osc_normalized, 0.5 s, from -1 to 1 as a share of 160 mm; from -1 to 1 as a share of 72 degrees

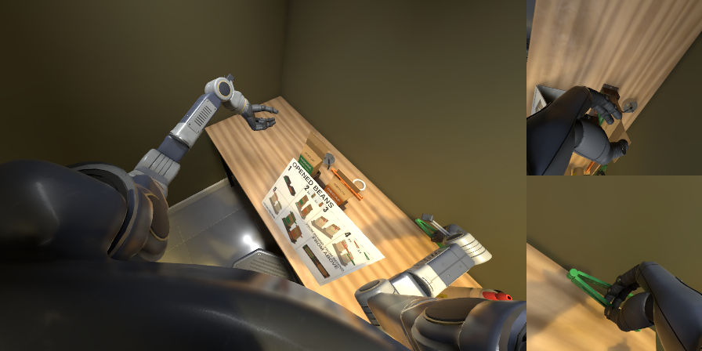R 416 -585 905, -1 -14 -99, 75 -66 9, 0, tips 14 38 124, 24 53 125, 6 52 125, -10 41 56, -22 41 51. L 632 147 1125, 43 -89 -17, 2 -18 98, 31, tips 15 -24 125, 24 -70 126, 6 -70 125, -10 -40 66, -22 -39 59. Base. Head 17 61. Camera 97 20 1621, 47 15 -87, 30 -95 0

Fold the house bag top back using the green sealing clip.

[0.285, 0.558, 0.436, 0.006, 0.003, -0.022, 1.00, 0.000, 0.000, 0.000, 0.000, 0.000, 0.000, 0.000, 0.000, 0.000, -0.003, 0.007, -0.006, -0.002, 0.006, -0.004, -0.001, 0.000, 0.000, 0.000, 0.000, 0.000, 0.33, 0.000, 0.000, 0.000, 0.000, 0.000, 0.000, 0.000, 0.000, 0.000, 0.000, 0.000, 0.000, 0.000, 0.000, 0.000, 0.000, 0.000, 0.000, 0.000, 0.000]
